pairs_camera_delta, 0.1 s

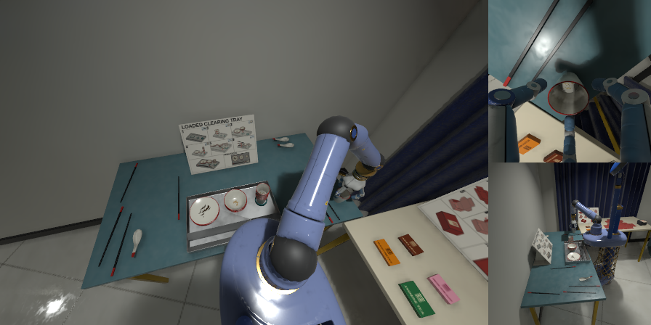R 509 153 834, 1 64 77, 89 -36 28, 77, tips 0 -46 146, 40 23 146, -41 23 146. Base. Camera 1601, 0 -63 -78

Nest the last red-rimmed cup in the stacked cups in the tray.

position x=+1 y=+4 z=+3 rotation rx=+0.1 ry=+0.1 rz=+0.0 grip=+1 thumb thumb_x=+0 thumb_y=+0 thumb_z=+0 index index_x=+0 index_y=+1 index_z=+0 middle middle_x=+0 middle_y=+0 middle_z=+0 | base forward=+0 left=+0 turn_left=+0.0
